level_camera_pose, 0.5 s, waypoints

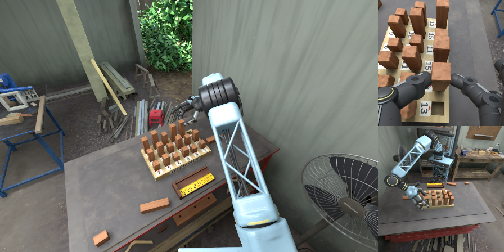R -32 649 805, -61 71 -35, -52 -2 86, 25, tips 0 -25 175, 30 95 176, 0 23 177, -30 96 176. Base. Camera 823, 0 65 76, 100 0 0
R492662451439571465448498586025t500500500i500500500m500500500r500500500 B500500500

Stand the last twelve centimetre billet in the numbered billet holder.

R492666451439571465449498586010t500528488i500501499m500457477
